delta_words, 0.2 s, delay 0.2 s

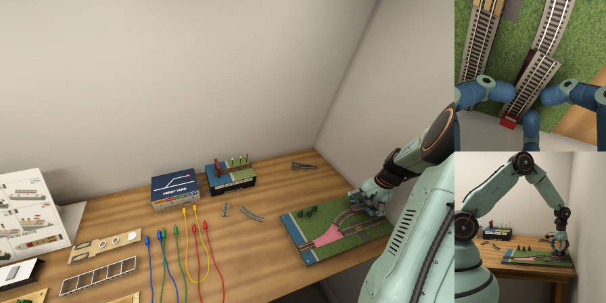R 548 641 375, 2 100 2, -19 -2 98, 26, tips 0 -25 133, 16 10 132, -15 10 132. Base. Camera 682, 0 68 73, 100 0 0

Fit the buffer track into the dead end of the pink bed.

R right 1 down 7 tipnear 1 ccw 6 tipleft 1 close 15t500505497i500496499m500496499 B500500500
